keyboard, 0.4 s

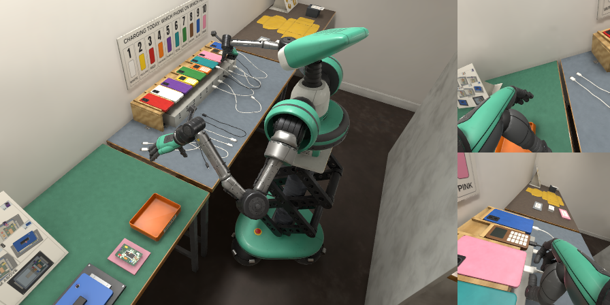R 35 882 1651, -25 94 22, 61 -2 80, 12, tips 15 28 106, 18 66 107, 7 44 69, -10 41 61, -21 40 55. L -175 812 769, 1 98 18, 100 0 -4, 96, tips 15 12 123, 21 -106 124, 4 -106 125, -13 -107 122, -28 -104 102. Base. Camera 1014, 5 72 70, 100 -6 0

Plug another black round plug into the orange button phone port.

R> d35 r20 s77 i1 q3 j3 thumb 1 0 0 middle 0 0 2 ring 0 -1 6 little 1 -1 2
